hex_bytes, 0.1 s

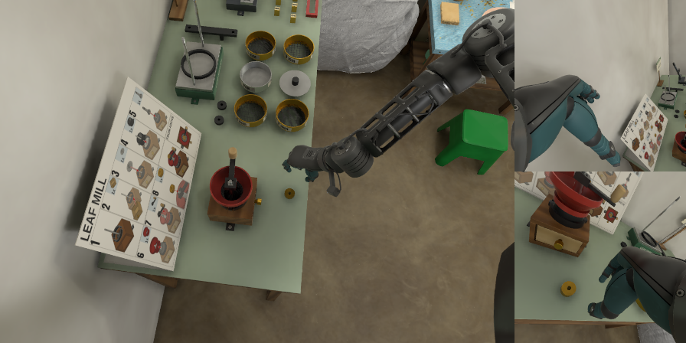R 123 956 386, 0 100 0, -88 0 48, 27, tips 15 18 124, 15 76 125, 6 43 74, -10 40 66. L -214 319 -7, 1 94 33, 69 23 -69, 96, tips 15 12 123, 21 -106 124, 4 -106 125, -13 -107 122. Camera 1022, 1 92 38, 100 -1 0

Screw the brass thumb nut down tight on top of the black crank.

800800800800800800B75800800800800800800800800800800800800800800800800800800000800800800800800800800800800800800800
